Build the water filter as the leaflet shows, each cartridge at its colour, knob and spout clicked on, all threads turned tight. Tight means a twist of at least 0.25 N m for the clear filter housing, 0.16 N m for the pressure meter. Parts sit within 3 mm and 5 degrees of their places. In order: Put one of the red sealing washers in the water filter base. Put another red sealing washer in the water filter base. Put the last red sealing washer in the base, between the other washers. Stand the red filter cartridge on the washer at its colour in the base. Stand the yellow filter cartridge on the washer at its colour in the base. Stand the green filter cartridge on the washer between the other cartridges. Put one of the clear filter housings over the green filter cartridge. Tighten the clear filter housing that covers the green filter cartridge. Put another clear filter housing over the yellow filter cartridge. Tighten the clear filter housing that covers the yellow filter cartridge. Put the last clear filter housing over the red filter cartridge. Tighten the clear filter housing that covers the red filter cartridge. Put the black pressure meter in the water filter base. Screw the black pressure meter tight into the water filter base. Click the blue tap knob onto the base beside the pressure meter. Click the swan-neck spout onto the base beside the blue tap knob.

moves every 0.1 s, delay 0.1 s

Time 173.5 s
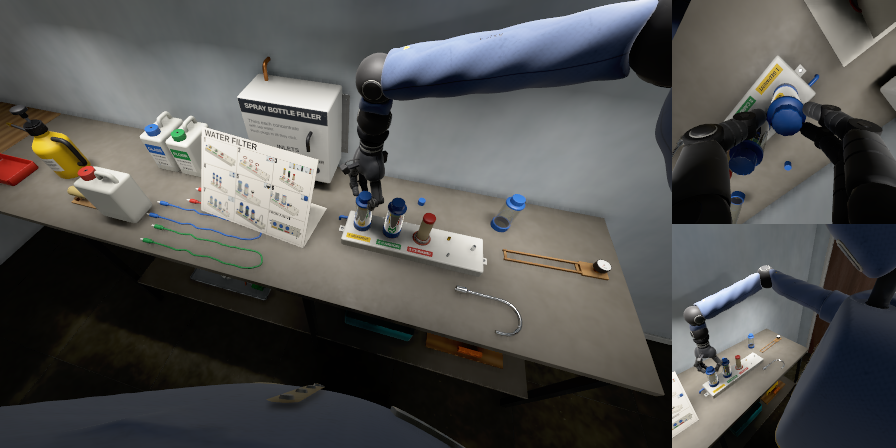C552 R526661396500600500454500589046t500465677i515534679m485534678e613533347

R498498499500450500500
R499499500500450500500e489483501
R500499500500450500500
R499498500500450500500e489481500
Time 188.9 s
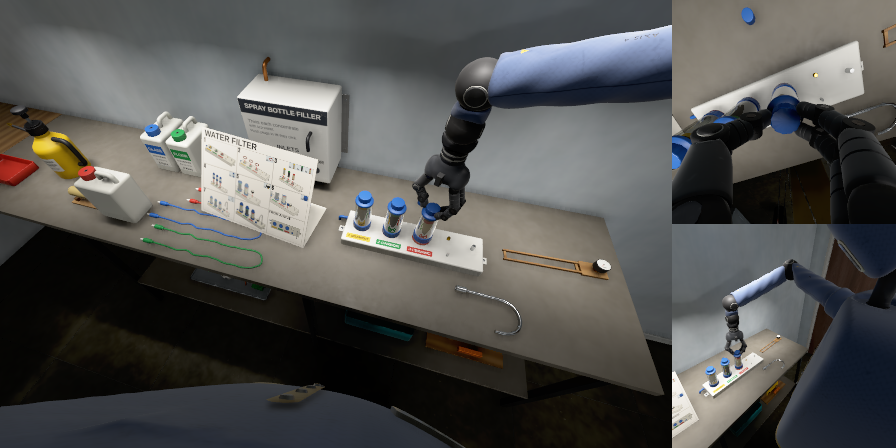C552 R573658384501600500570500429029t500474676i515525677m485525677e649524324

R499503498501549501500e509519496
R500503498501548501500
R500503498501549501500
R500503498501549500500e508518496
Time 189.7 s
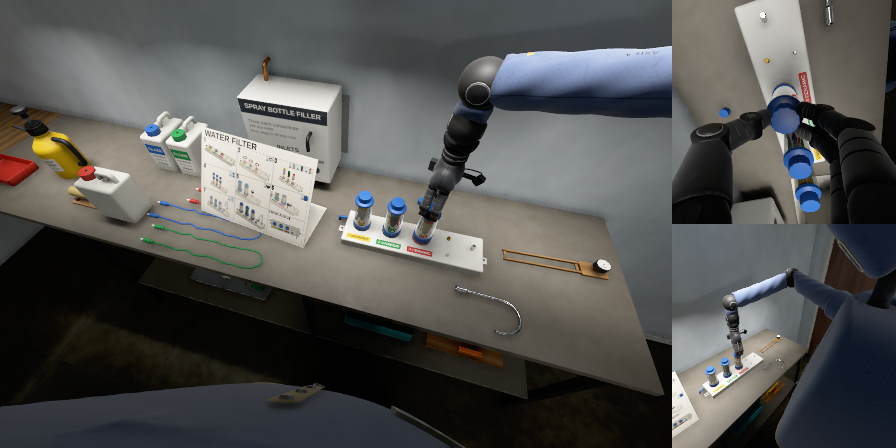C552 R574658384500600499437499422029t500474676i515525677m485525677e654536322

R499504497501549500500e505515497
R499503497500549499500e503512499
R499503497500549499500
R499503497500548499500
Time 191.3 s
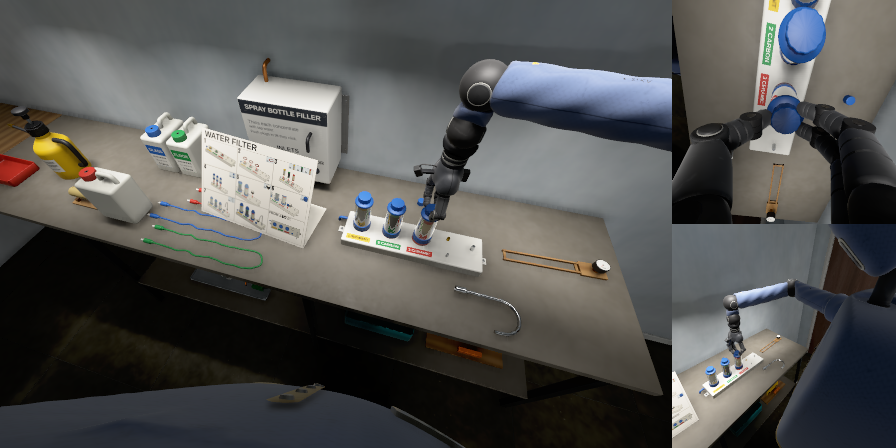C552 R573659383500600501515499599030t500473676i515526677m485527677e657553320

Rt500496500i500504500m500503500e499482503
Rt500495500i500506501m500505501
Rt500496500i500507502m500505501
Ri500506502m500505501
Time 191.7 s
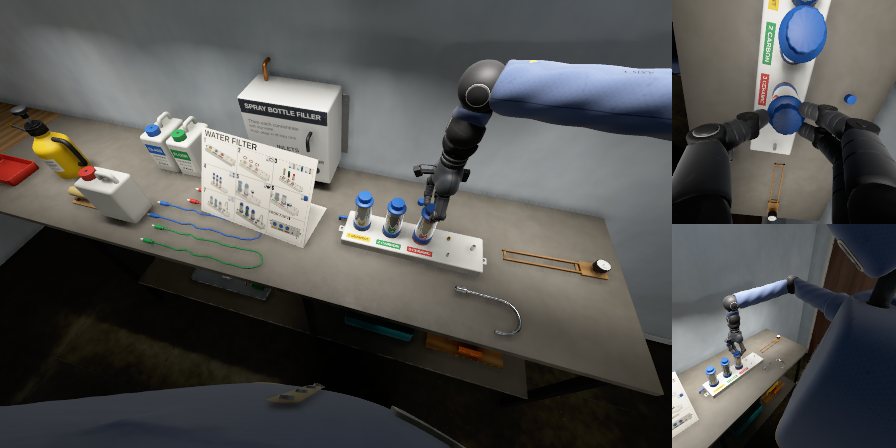C552 R573659383500600501515499599038t500469676i515529677m485530677e656547320

Ri500503501m500505501
Ri500499500m500502501
Rm500499500
Rm500498500
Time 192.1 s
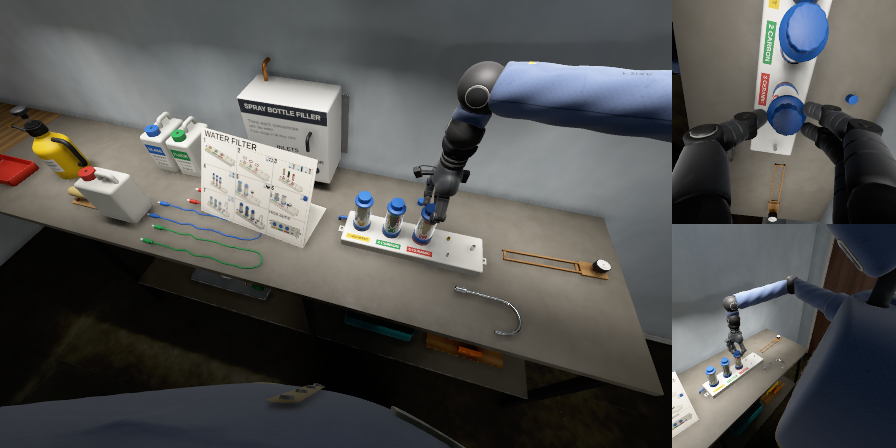C552 R573660383500600500515500599045t500467676i515534678m485535678e656548320

R498499499500498500500
R499499499500482500500
R500499499500464500500
R500499499500455500500m500499500e499492500
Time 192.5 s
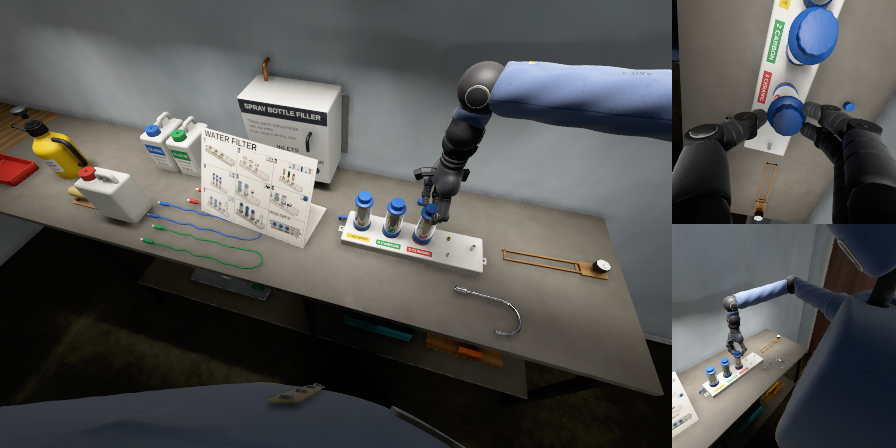C552 R573660383500600500504500600044t500466676i515533678m485533678e656547320

R500499499500453500500
R499498500500453500500
R500499500500453499500e497490502
R500499500500453499500
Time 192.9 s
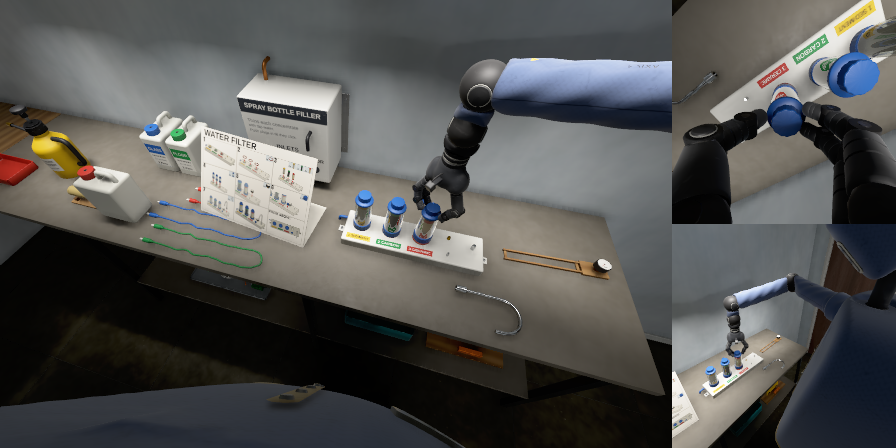C552 R573659383500600500432500573044t500466676i515533678m485532678e656543320

R499498500500453500500
R499499499499453500500e497490502
R500499500500454500500
R499498501500454500500
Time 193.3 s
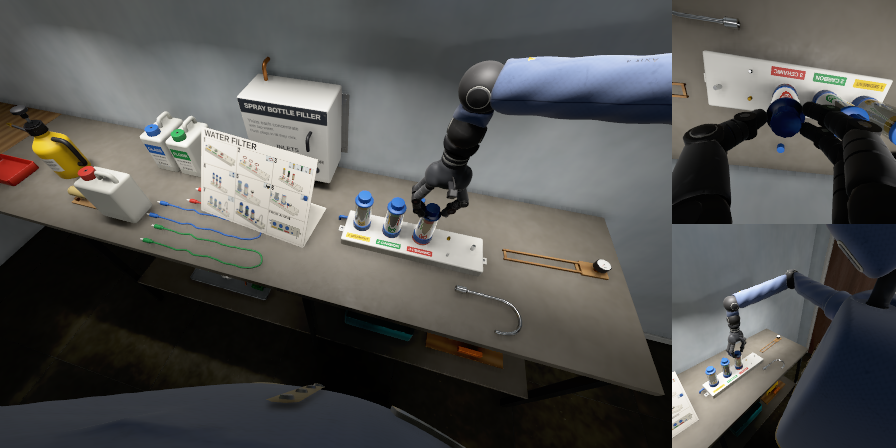C552 R573659383500600500401500510043t500466676i515533678m485532678e654538321

R499499500500453499500e495490503
R498498500500452500500
R498498501500451500500
R499498501500451500500e495487502
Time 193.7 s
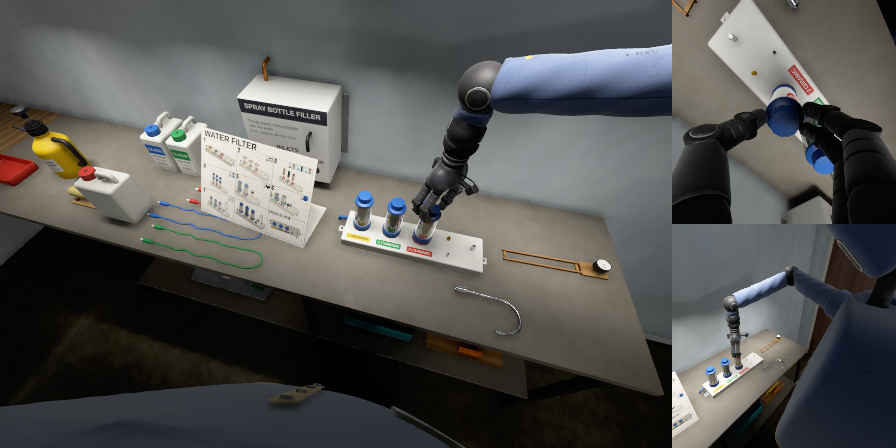C552 R574659383500600500418500442043t500466676i515533678m485532678e653533322

R498498500500451500500
R498498500501452500500
R498499500501451500500e495489502
R498498500500451500500
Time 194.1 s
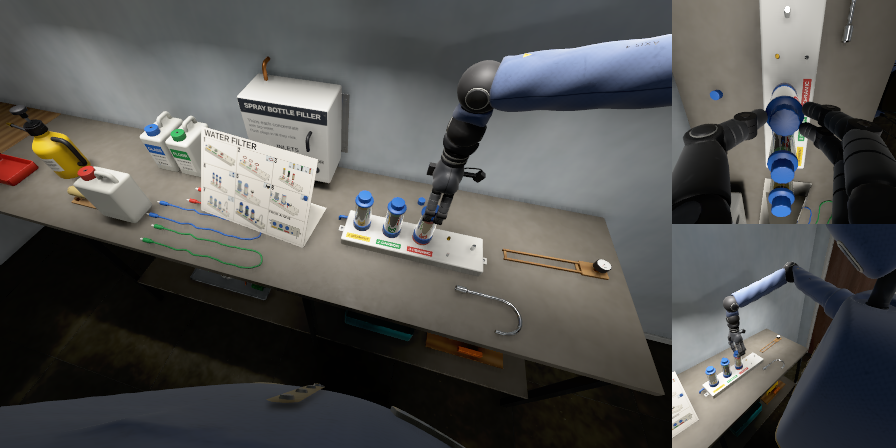C552 R573659384500600500479500402043t500466676i515533678m485532678e651527323

R497498499500451499500
R497499499500451500500e494488502
R498498499500452500500
R498498499500452500500
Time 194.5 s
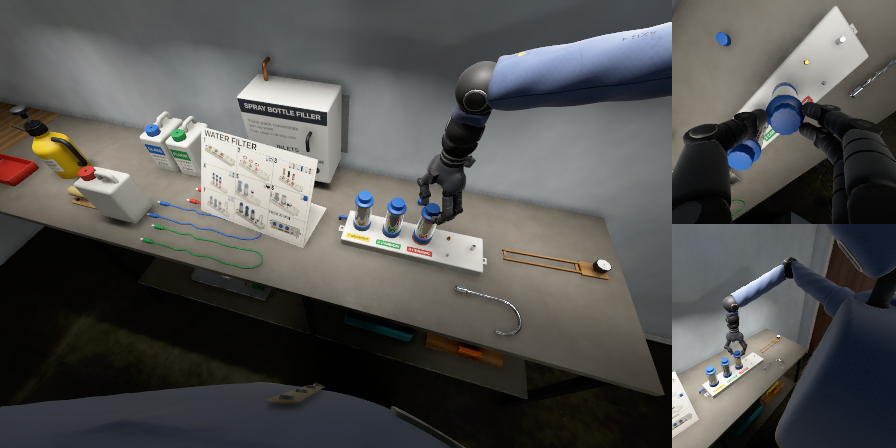C552 R573659384500600500551500414043t500466676i515533678m485532678e647521324

R498498499500451500500e491486503
R498499498500451500500
R498499498500451500500
R498498498500451500500e491486502
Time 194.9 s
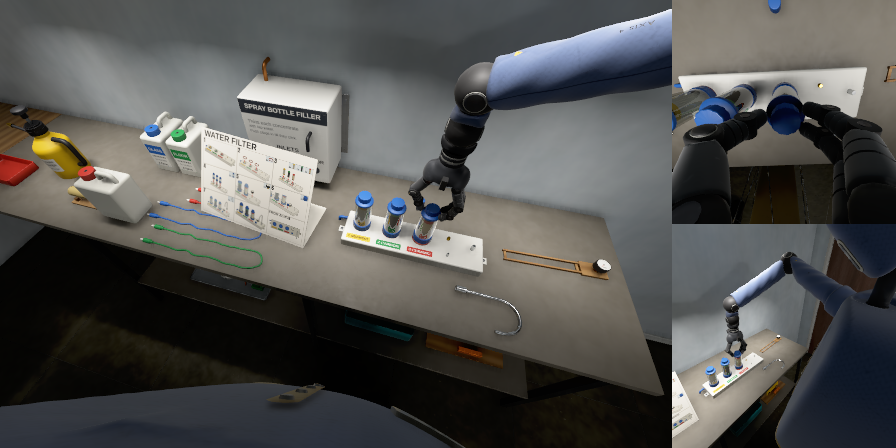C552 R573659384500600500593500463043t500466676i515533678m485532678e643514325

R498498498500451500500
R499498499501452500500t500502500i500497500m500498500
R500499498500452500500t500510500i500489500m500490500
R499498498500451500500t500503499i500497499m500498499e487485503
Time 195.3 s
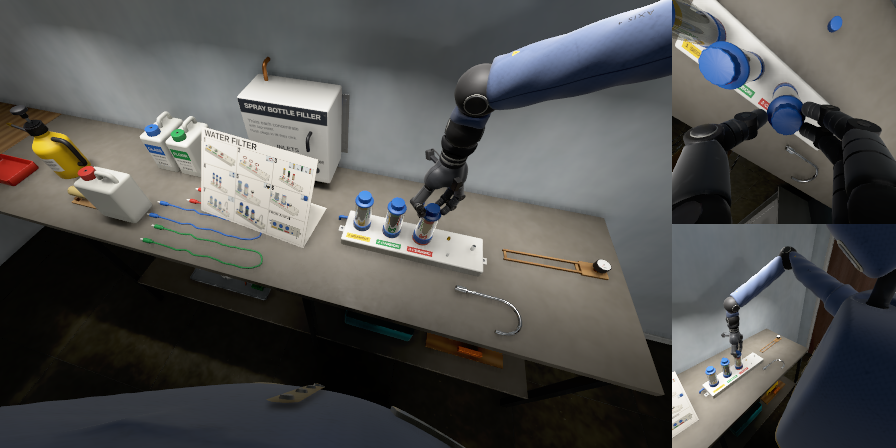C552 R573659383500600500594500535043t500467676i515532678m485532678e640508326

R498498499500464500500t500508497i500493497m500493498
R497499499500484500500t500513495i500488496m500489496
R498499499500496500500t500515495i500486496m500486496
hold
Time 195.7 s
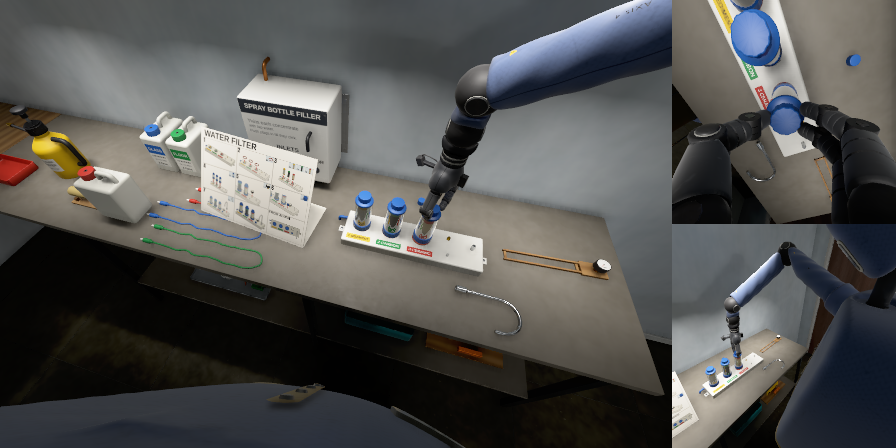C552 R573659383500600500564500577034t500473675i515530678m485530678e635502326

R498498499500501500500
R497499499500514500500e515520498
R497499499500533501500e521531497
R498499500500545501500
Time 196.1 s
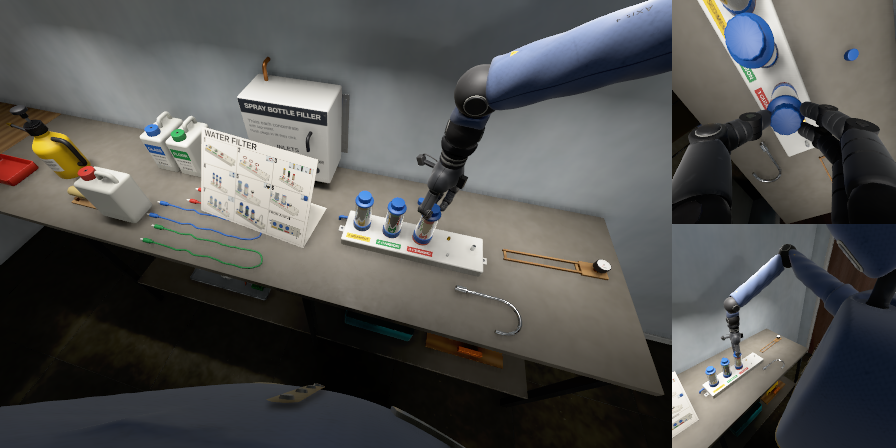C552 R573659383501600501570499572033t500474675i515530678m485530678e638505326

R498499500499549501500
R498499500500551501500
R498499500500550501500
R499499500500549501500
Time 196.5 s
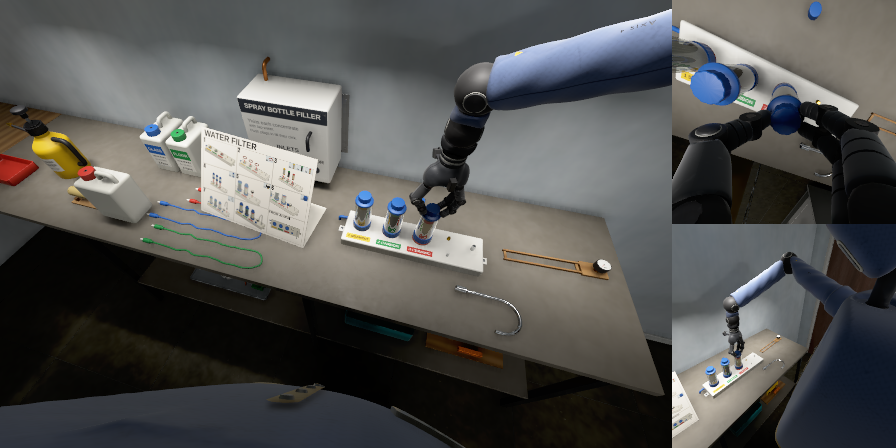C552 R573659383500600500600500509033t500474675i515530678m485530678e643514325

R499499500500549501500e507517499
R499499500500550501500
R499499500500549501500
R500499499500549500500e509517497
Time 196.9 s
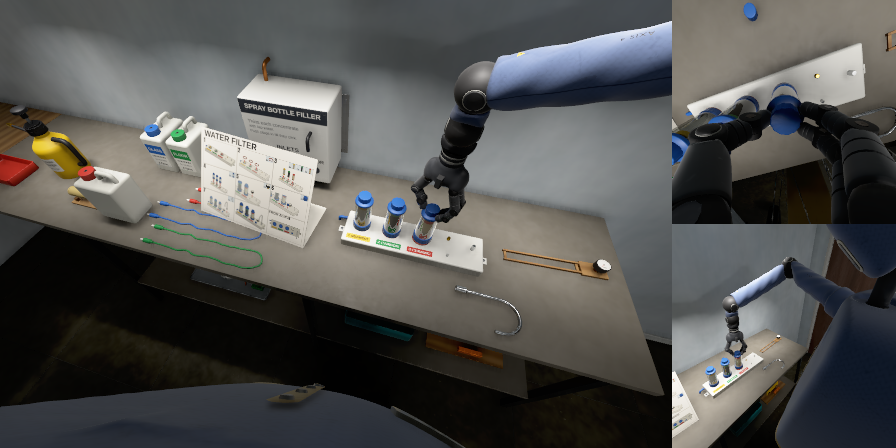C552 R573659384500600500579500439033t500474675i515530678m485530678e647521324

R500499499501547500500
R500499499501545500500e507513497
R500499499501544500500e504505498
R500499499501546500500
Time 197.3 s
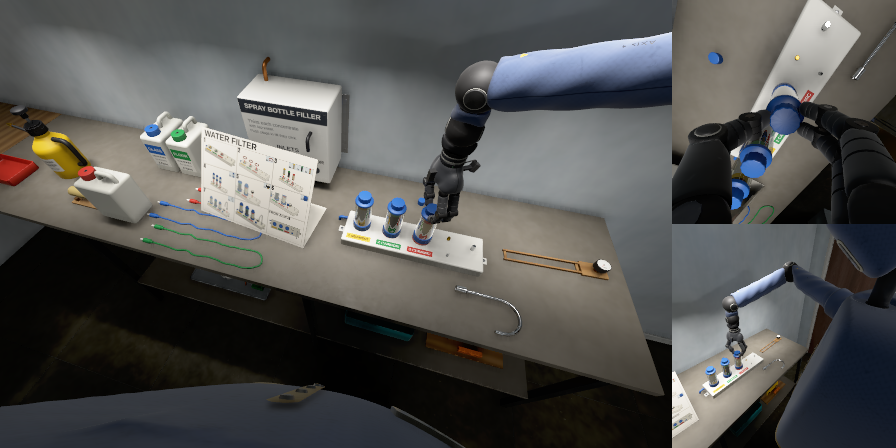C552 R573659384500600500511500401033t500473675i515529678m485529678e650527323

R500499499501548500500e506512497
R500499498500549500500
R500499498500549500500e508514496
R500499497501549500500
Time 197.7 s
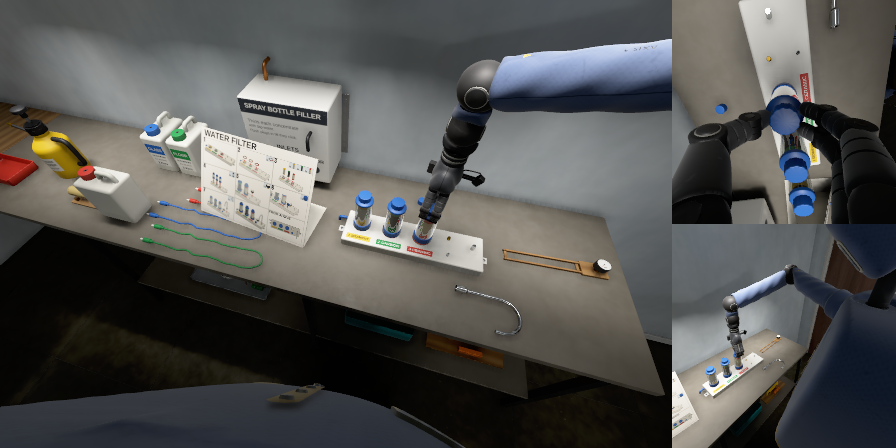C552 R573659384500600499450499413033t500473675i515529678m485529678e652530323

R500499497501549499500e506512497
R500499497500548499500
R500499497500547500500
R499499497500547500500e504514498
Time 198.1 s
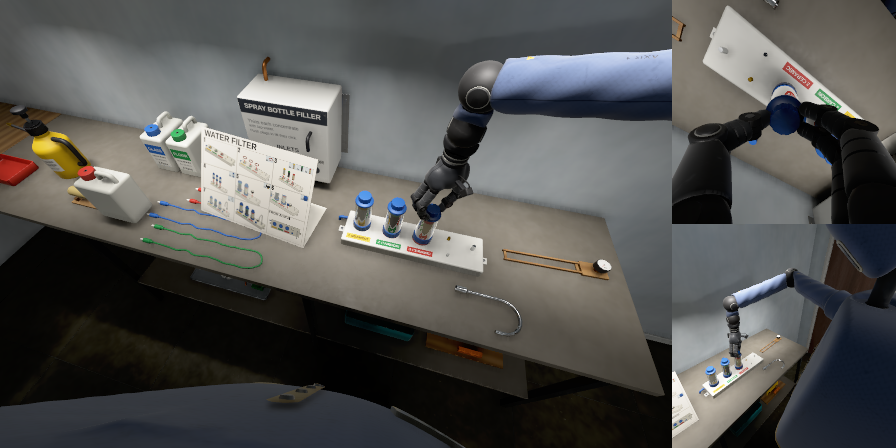C552 R574659384500600500402500478033t500473675i515529678m485529678e654536321

R499499496500547499500
R499499496500547499500e502511499
R498499496499547500500e500511500
R498499496499547500500e502511499
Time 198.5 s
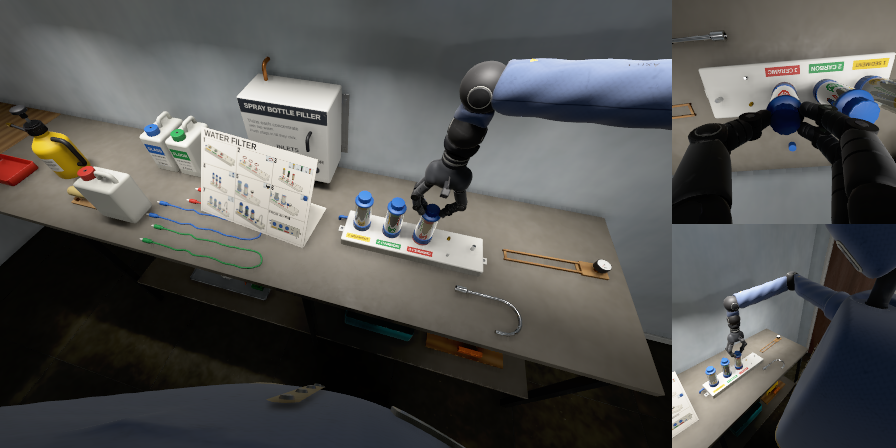C552 R573659383499600501408499540033t500473675i515529678m485529678e656541320

R498499497499546499500e500513501
R497499497499546499500
R497499497499547499500e499510502
R497499497499547500500
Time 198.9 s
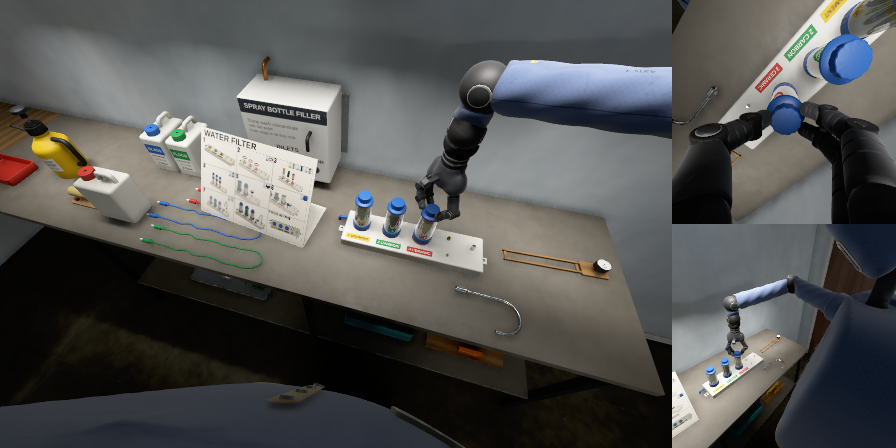C552 R573659383499600500457499590033t500474675i515530678m485530678e656546320

R497500498499543500500m500486496
R497499498499527500500t500508497i500490497m500490497
Rt500499500i500497499m500497499
R498499498499501499500t500493502i500502500m500502500
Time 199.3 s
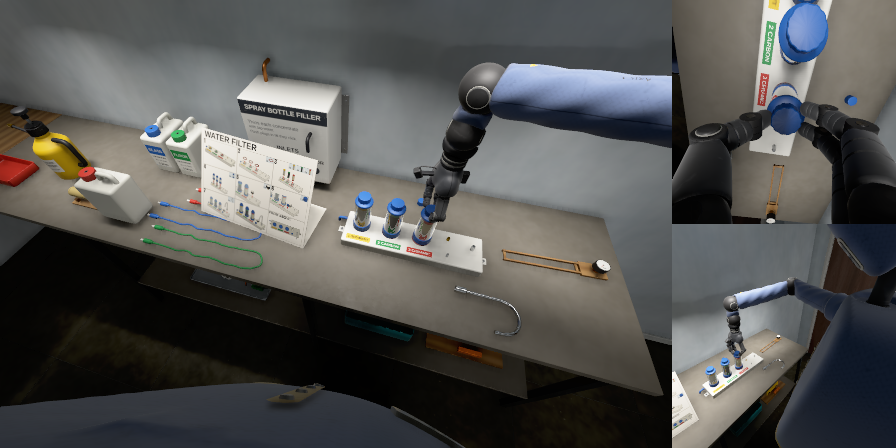C552 R573660383499600501514499599033t500474675i515530678m485530678e657550319

Rt500492502i500502500m500502500
Rt500493501i500502500m500502500
Rt500497500
hold
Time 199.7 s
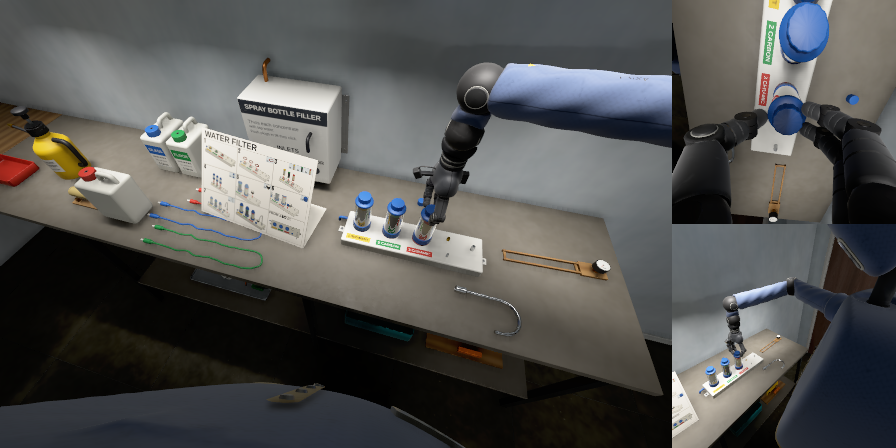C552 R573660383500600500515500599044t500466677i515533678m485533678e656550320

hold
hold
R499499499500480500500e501494500
R499499499500460500500
R499498499500454500500
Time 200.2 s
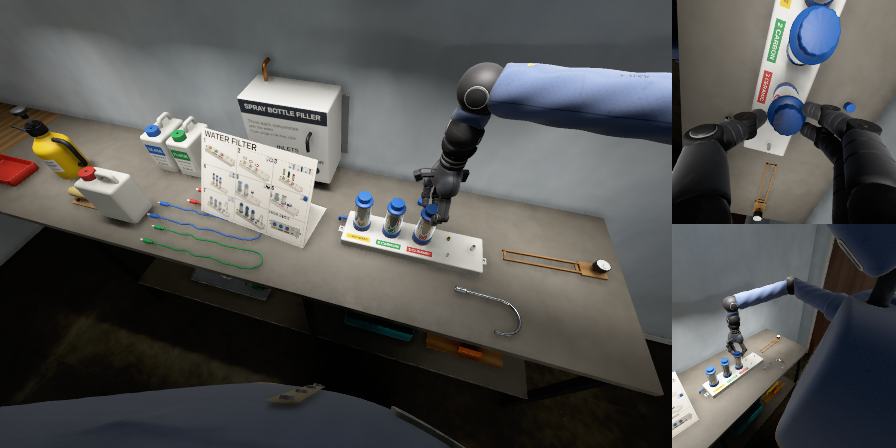C552 R573660383500600500503500600045t500466677i515533678m485533678e656549320

R499498499500454500500i500499500e500492500
R500499499500453500500
R500498500500453500500e499491500
R500499501500454500500
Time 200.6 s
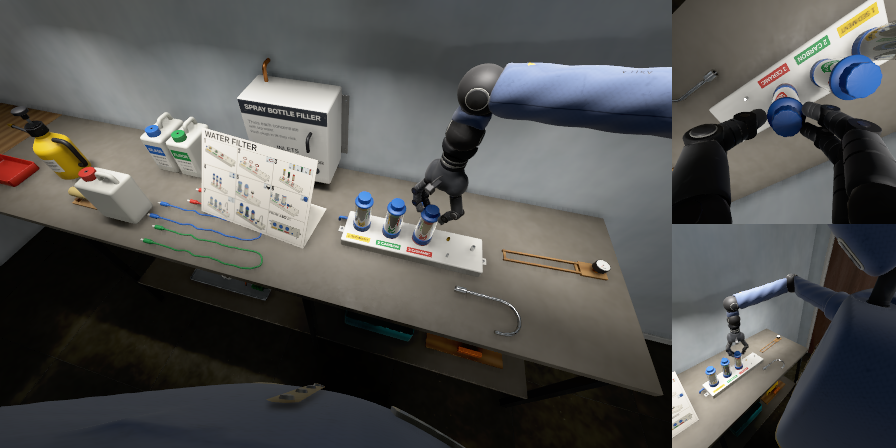C552 R573660383500600500430500572045t500466677i515533678m485533678e656545320

R500498500500453500500e498490501
R499498500500453500500
R499499500500453500500
R499500500500454499500e497492502
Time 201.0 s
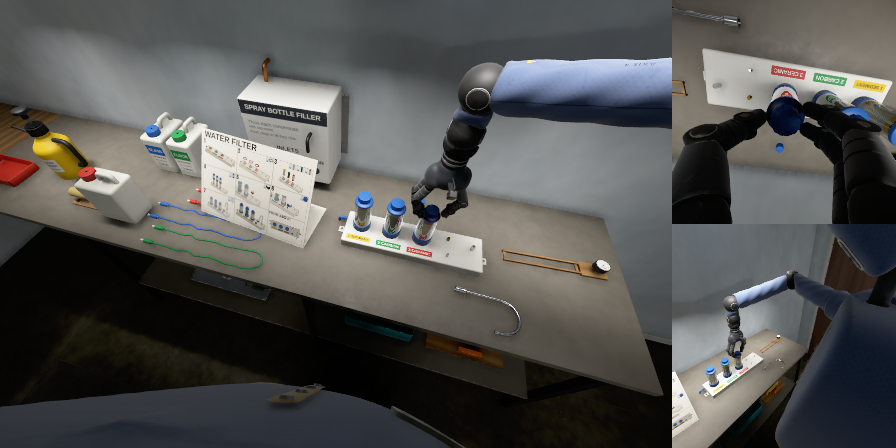C552 R573660383500600500400500509044t500466677i515533678m485533678e655540321

R499498501500453499500
R499498501500452500500e496489502
R499498500500451500500
R498498500500451500500
